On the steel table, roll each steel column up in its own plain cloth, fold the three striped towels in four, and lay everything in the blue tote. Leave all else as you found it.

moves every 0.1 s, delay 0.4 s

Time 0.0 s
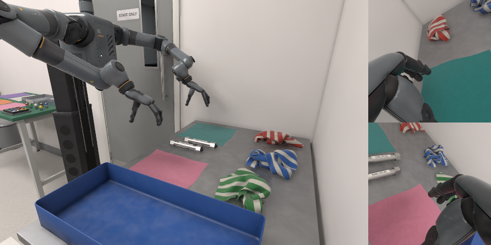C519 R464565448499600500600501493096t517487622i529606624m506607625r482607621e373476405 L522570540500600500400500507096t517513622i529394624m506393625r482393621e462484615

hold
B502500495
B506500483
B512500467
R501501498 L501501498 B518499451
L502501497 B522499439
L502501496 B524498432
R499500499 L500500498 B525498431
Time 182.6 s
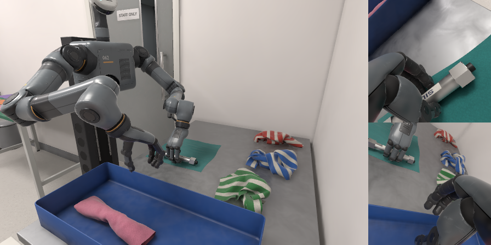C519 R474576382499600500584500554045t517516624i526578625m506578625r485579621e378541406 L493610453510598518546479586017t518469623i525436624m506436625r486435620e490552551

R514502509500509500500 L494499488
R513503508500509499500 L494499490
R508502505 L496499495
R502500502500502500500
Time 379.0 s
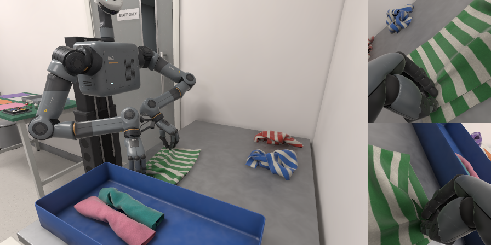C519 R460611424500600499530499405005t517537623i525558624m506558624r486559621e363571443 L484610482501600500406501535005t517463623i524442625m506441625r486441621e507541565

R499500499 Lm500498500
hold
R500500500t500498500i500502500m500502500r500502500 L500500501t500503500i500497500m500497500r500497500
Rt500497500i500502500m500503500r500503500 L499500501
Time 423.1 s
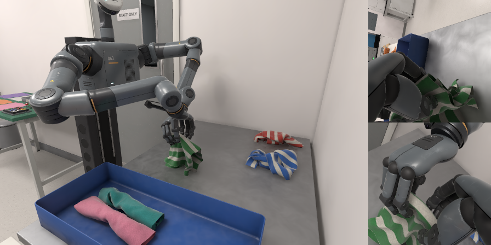C519 R500581439501600501548498588028t516525623i526569625m506569625r485569621e404537400 L493590453525587457587500550000t518457621i525441625m506442624r487447621e516492552

Rr500502500
R500500499t500498500i500502500m500502500r500502500
R504502496501503501500t500497500i500502500m500502500r500503500 L500499500501499500500
R508505492502507503500i500502500m500502500 L500499501503499501500
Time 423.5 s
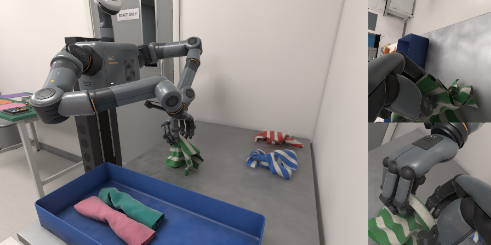C519 R500581440501600501548498588034t516522623i526572625m506572625r485572621e404537400 L493590453525587457587500550000t518457621i525441625m506442624r487447621e516492552

R509506491502508503500t500496500i500503500m500503500r500503500 L499499501503499502500
R509505490502508503500t500498500 L500498500503499502500
R509505491503508503500t501496500i500504500m500504500r500504500 L499498501503499502500
R510505491503508503500t501498500i500502500m500502500r500502500 L499498501503499502500
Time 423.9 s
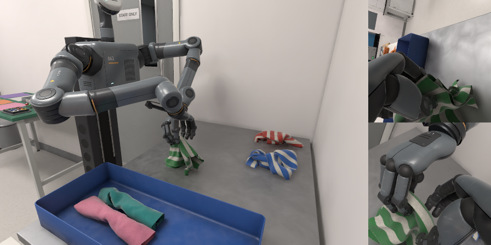C519 R502582438499600503552498585039t516519623i526574625m506574625r485575621e405537401 L493590453525588459586500550000t518457621i525441625m506442624r487447621e516490550

R510505490502508503500t500496500i500504500m500504500r500504500 L499499501504499502500
R509505490502508502500t500498500i500502500m500502500r500502500 L500498500504499502500
R509506491502509502500t500496500i500504500m500504500r500504500 L500498500503499502500
R508505491502508503500m500503500 L499498501503500501500
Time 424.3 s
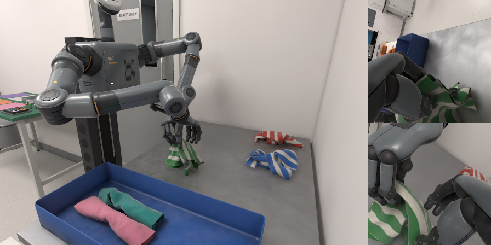C519 R505584434495600507561498579045t517516623i526578625m506578625r485578621e407538401 L492589454522590462586500552000t518457621i525441625m506442624r487447621e514486547

R505503494501505502500t500497500 L500499501
hold
Ri500501500
hold
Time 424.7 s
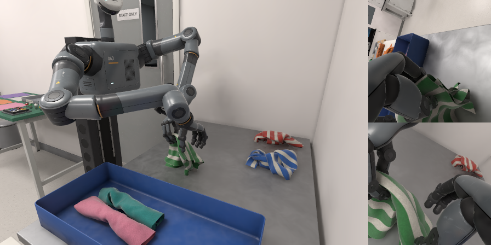C519 R509587430492599511571498570053t517512623i527582625m506582625r484582621e410539403 L492589454520593468585500553000t518457621i525441625m506442624r487447621e511479541

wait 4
R498499497500501502500t500499500i500501500m500501500r500502500
R495499493500502504500t500498500i500502500m500502500
R495500492500502505500m500502500r500502500
R495500493499502505500t500498500i500502500m500502500r500502500
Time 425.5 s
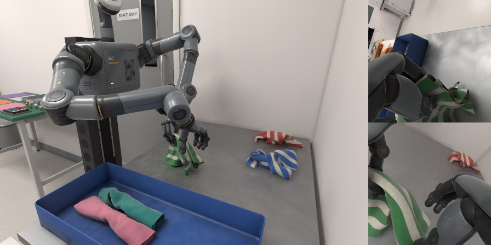C519 R510587429491599511572498569056t517511623i527583625m506583625r484583621e410539403 L492589454520593468585499553000t518457621i525441625m506442624r487447621e511479540

R496500495499502505500m500502500
R497500497500503505500
R499502499500502504500t500499500
R499505500500501504500
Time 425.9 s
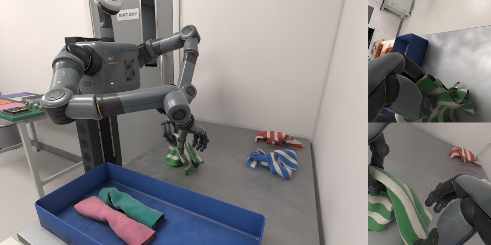C519 R508587427486598512574502567059t517509623i527584625m506584625r484585621e410538402 L492589454520593468585499553000t518457621i525441625m506442624r487447621e511479540

R499508500500501504500
R499511501500501504500
R499514501500500504500
R500515501500500503500
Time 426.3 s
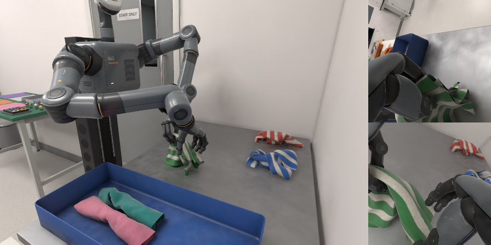C519 R506588425479597512576509565061t517508623i527585625m506586625r484586621e412537402 L492589454520593468585499553000t518457621i525441625m506442624r487447621e511479541

R500509500
hold
R499500500
hold
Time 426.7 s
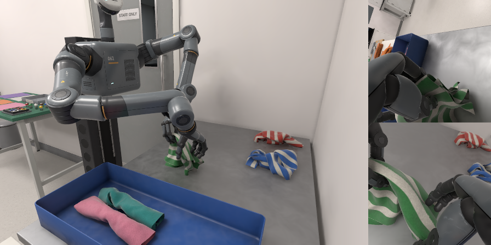C519 R506593426474596512576512564061t517508623i527585625m506586625r484586621e413538403 L492589454520593468585499553000t518457621i525441625m506442624r487447621e511479541

hold
hold
hold
R500501500t500502500r500496500
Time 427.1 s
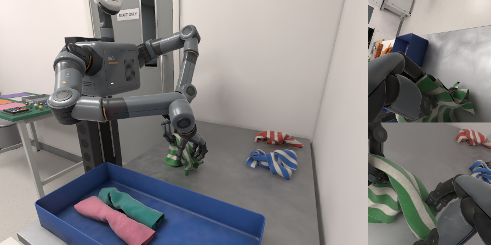C519 R506594426474596512576513564061t517508623i527585625m506586625r484586621e414539404 L492589454520593468585499553000t518457621i525441625m506442624r487447621e511479541

Rt501508500i500497500m500498500r500495500
R500502501t500503500i500499500r500498500
R501502500t500505500i500496500m500495500r500495500
R501502500t500504500i500496500m500495500
R500501500i500496500m500495500
Rt500501500i500499500m500499500r500497500
R500500500t501513498i499492499m500496499r500496500
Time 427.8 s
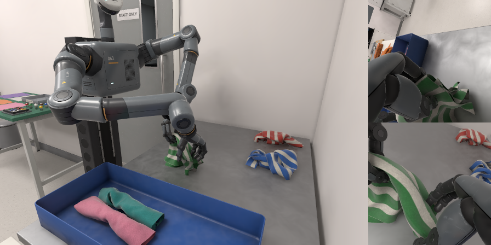C519 R506595426474596512576513564055t517512623i527584625m506584625r484582621e414539404 L492589454520593468585499553000t518457621i525441625m506442624r487447621e511479540

Rt502525495i499486498m500493498
Rt502531492i499482497m500490498r500497500
Rt502524492i499485496m500489498r500495500
Rt501511497i499491498m500491499r501492500
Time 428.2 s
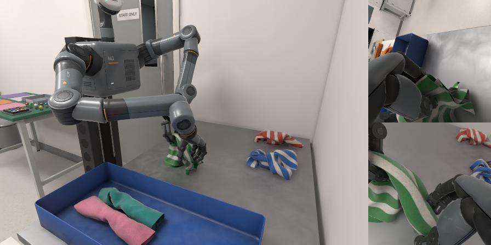C519 R506596426474596512576513564048t517516623i527580625m506580625r485578621e414539404 L492589454520593468585499553000t518457621i525441625m506442624r487447621e511479540

Rt499498502i500497500m500495500r501492500
Rt499494504i500499501m500498501r501493500
Rt499494503m500498501r500495500
Rt499494503i500501501m500499501r500496500
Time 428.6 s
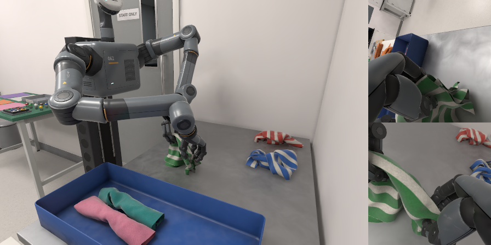C519 R506596426474596512576513564006t519544617i525563622m506570623r485573621e414539404 L492589454520593468585499553000t518457621i525441625m506442624r487447621e511479540

Rt500497502i500500501m500498501r500497500
Rm500498500r500497500
Rt500503500i500497500m500497500r500497500
Rt501511496i499493498m500495499r500497500
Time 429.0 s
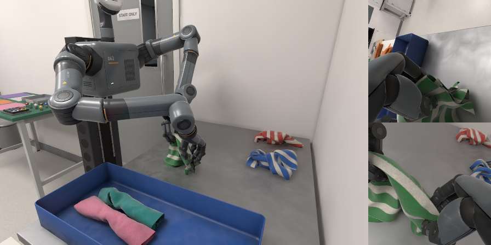C519 R506596426474596512576513564007t518540620i525562623m506565623r486564621e414539404 L492589454520593468585499553000t518457621i525441625m506442624r487447621e511479540

Rt501514495i499491498m500494499
Rt502518492i499489496m500493498r500498500
Rt502519492i499488496m500493498r500498500
Rt503521490i499487495m500493497r500498500
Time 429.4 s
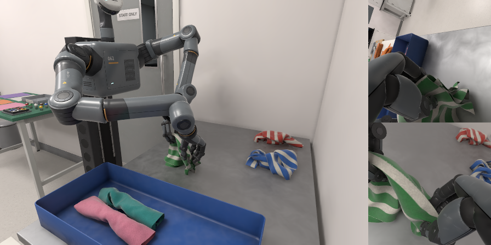C519 R506596426474596512576513564007t518538622i525561624m506563624r486560621e414539404 L492589454520593468585499553000t518457621i525441625m506442624r487447621e511479540

Rm500492497r500498500
Rt503522490i499486495r500498500
hold
Ri499485495m500492497
Rt503522489i499484494m500491497r500499500
Rt503523489r500498500
hold
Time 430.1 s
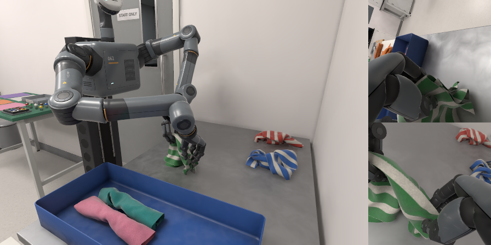C519 R506596426474596512576513564001t518542621i525559624m506560624r487556621e414539404 L492589454520593468585499553000t518457621i525441625m506442624r487447621e511479540

Ri499484493m500491496
hold
hold
Rm500490496
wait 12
Ri499483494
hold
Rr500499500
Rt503525488i499483493
hold
R500498500499500500500t503526487i499482492m500490496 L499499500500499501500t503476488i498520492m500509496
R502490499498499497500t503527487r500499500 L497495499502497502500
R504482499498497494500 L496491498504495503500t503475488
R504479499497496493500t504527486 L495489497505494503500t503475487i498520491m500510496r500501500
R504480499497496492500t504528486i498481492m500489495 L494489496506493503500i498521491
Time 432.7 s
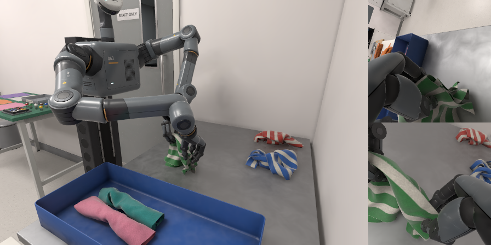C519 R506596426474596512576513564001t518541622i525558625m506559624r487554621e414539404 L492589454520593468585500553000t518457621i525441625m506442624r487447621e511479540

R504483500497496492500 L494490496505494504500t503474487
R503486501498495493500 L495491496505494504500
R504488501498494495500r500499500 L495492495504492503500r500501500
R504489501498493495500e502494498 L495492494503490503500m500511495
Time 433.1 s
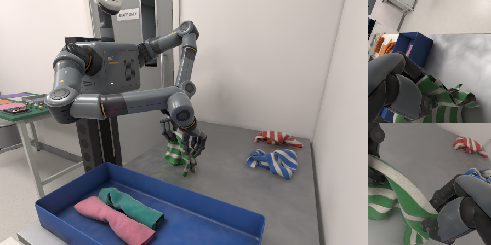C519 R508587425483598507574508567001t518541622i525558625m506559625r487553621e412537402 L490585453518596477580500560000t518457621i525441625m506443625r487448621e507472536

R504490502498492495500e503494498 L495493495502490503500i498522491
R503491502498492496500 L494493495502490503500
R503491503499492496500 L494494494502490503500
R503491503499491495500 L494494493502490502500t504473486r500501500
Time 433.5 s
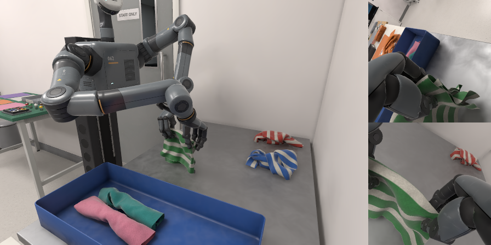C519 R510582425491600503569504572000t518542622i525559625m506559625r487553621e412536402 L488582451515597484573500568000t518457622i525441625m506443625r487448621e503468533

R503493503498491496500 L494494493502490502500
R503495504498492496500 L494494492502490503500
R503497504498492496500 L494495492502490503500
R502498504499493496500 L494496492502491502500
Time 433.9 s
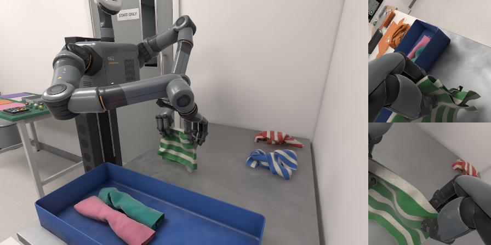C519 R512578426499600499558501581000t518542622i525559625m506558625r487552622e413534401 L485579448513599490561500579000t518457622i525441626m506443625r487449621e505469535

R501499502499496497500 L496497495501495501500
L499499498500498501500
R500500500
hold
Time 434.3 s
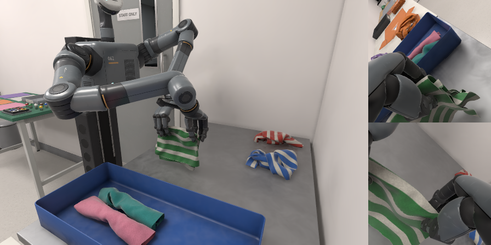C519 R513576428505600497548500588000t518542622i525559625m506558625r487552622e415534402 L483576445510599495548500587000t518457622i525441626m506443625r487449622e507473536

hold
hold
hold
hold
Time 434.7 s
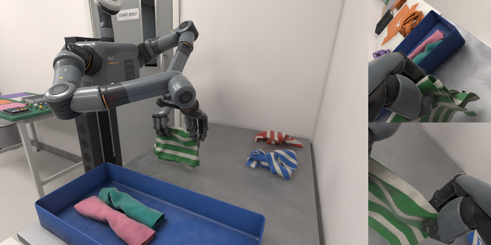C519 R514576428506600496547500588000t518542622i525559625m506558625r487552622e414534402 L482576445509599495547500588000t518457622i525441626m506443625r487449622e508474537

hold
hold
hold
hold
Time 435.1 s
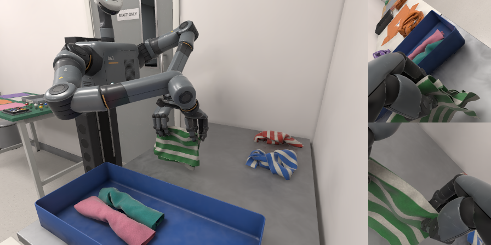C519 R514576428506600496547500588000t518542622i525559625m506558625r487552622e414534402 L482576445509599495547500588000t518457622i525441626m506443625r487449622e508474537

hold
hold
hold
hold
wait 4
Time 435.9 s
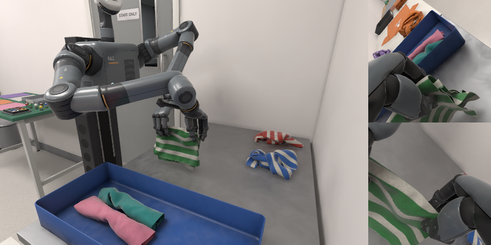C519 R514576428506600496547500588000t518542622i525559625m506558625r487552622e414534402 L482576445509599495547500588000t518457622i525441626m506443625r487449622e508474537

hold
hold
hold
hold
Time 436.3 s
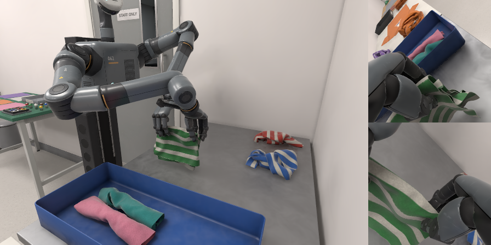C519 R514576428506600496547500588000t518542622i525559625m506558625r487552622e414534402 L482576445509599495547500588000t518457622i525441626m506443625r487449622e508474537

hold
hold
hold
hold
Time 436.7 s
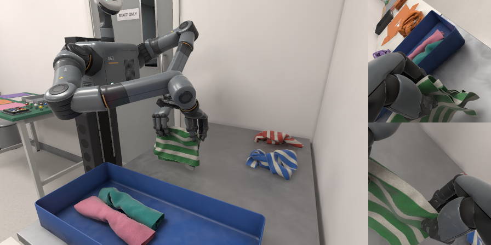C519 R514576428506600496547500588000t518542622i525559625m506558625r487552622e414534402 L482576445509599495547500588000t518457622i525441626m506443625r487449622e508474537

hold
hold
hold
hold
